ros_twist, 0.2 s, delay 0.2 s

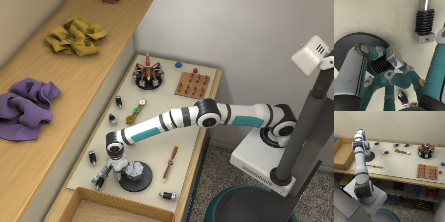R 565 543 73, 4 1 -100, 77 -63 3, 29, tips 0 -25 147, 117 -38 125, 12 18 146, -12 18 147, 20 7 93. Base. Camera -181 1075 1487, 43 -52 -74, -77 -64 0

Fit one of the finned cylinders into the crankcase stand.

twist: {linear: {x: -0.005, y: -0.006, z: -0.003}, angular: {x: 0.00, y: 0.00, z: 0.00}}
gripper: {position: 0.014}
thumb: {thumb_x: 0.000, thumb_y: 0.000, thumb_z: 0.000}
index: {index_x: 0.000, index_y: 0.000, index_z: 0.000}
middle: {middle_x: 0.000, middle_y: 0.000, middle_z: 0.000}
ring: {ring_x: 0.000, ring_y: 0.000, ring_z: 0.000}
little: {little_x: 0.000, little_y: 0.000, little_z: 0.000}
cmd_vel: {linear: {x: 0.000, y: 0.000}, angular: {z: 0.00}}
